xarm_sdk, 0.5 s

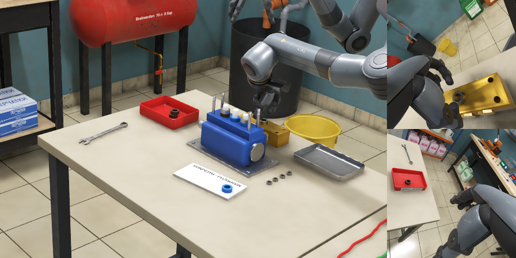R 480 -175 263, 0 0 -100, 100 0 0, 96, tips 17 -13 122, 29 106 123, 6 107 125, -18 107 121. L 445 87 59, 12 -6 -99, 45 90 0, 19, tips 17 -22 108, 26 -71 109, 6 -44 75, -13 -40 67. Base. Camera 634 1745 787, 0 -90 -43, -100 -3 5
right.set_servo_cartesian([479.9, -174.6, 262.9, -180.0, 0.0, 90.0])
right.set_gripper_position(850)
right.move_thumb(16.9, -12.7, 121.9)
right.move_index(29.1, 106.0, 123.5)
right.move_middle(5.6, 107.0, 124.6)
right.move_ring(-18.0, 106.8, 121.1)
left.set_servo_cartesian([445.0, 87.0, 58.6, -179.8, 7.7, 153.6])
left.set_gripper_position(172)
left.move_thumb(17.3, -21.6, 108.1)
left.move_index(26.2, -71.1, 109.4)
left.move_middle(5.6, -44.1, 75.1)
left.move_ring(-13.1, -40.3, 66.6)
base.move(0.0, 0.0, 0.0)

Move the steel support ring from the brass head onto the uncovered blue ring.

right.set_servo_cartesian([479.9, -174.5, 262.9, -180.0, 0.0, 90.0])
left.set_servo_cartesian([446.2, 88.6, 48.5, -179.8, 7.7, 153.6])
left.set_gripper_position(177)
left.move_thumb(17.4, -21.7, 108.1)
left.move_index(25.6, -71.2, 109.4)
left.move_middle(5.6, -44.2, 75.9)
left.move_ring(-13.2, -40.3, 66.7)
base.move(0.0, 0.1, 0.0)
